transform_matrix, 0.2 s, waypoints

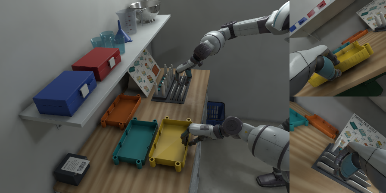R 658 -308 106, 0 0 -100, 94 -33 0, 14, tips 21 41 153, 33 75 155, 9 75 154. L 715 171 48, 40 -15 -90, -86 28 -43, 0, tips 22 -48 153, 34 -68 155, 9 -68 155. Base. Camera 870 963 883, 4 -83 -55, -99 3 -12
right matrix: 0.333 0.943 0.003 0.658 0.943 -0.333 -0.004 -0.308 -0.003 0.004 -1.000 0.106; gripper: 0.014; thumb: 0.021 0.041 0.153; index: 0.033 0.075 0.155; middle: 0.009 0.075 0.154
left matrix: -0.323 -0.856 0.404 0.715 -0.946 0.284 -0.155 0.171 0.018 -0.432 -0.902 0.048; gripper: 0.000; thumb: 0.022 -0.048 0.153; index: 0.034 -0.068 0.155; middle: 0.009 -0.068 0.155
base: 0.000 0.000 0.000

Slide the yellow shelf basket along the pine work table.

right matrix: 0.333 0.943 0.002 0.658 0.943 -0.333 -0.005 -0.308 -0.004 0.004 -1.000 0.106; index: 0.034 0.075 0.155
left matrix: -0.318 -0.852 0.415 0.716 -0.948 0.277 -0.157 0.171 0.018 -0.443 -0.896 0.051; thumb: 0.024 -0.065 0.148; index: 0.032 -0.060 0.152; middle: 0.008 -0.060 0.150
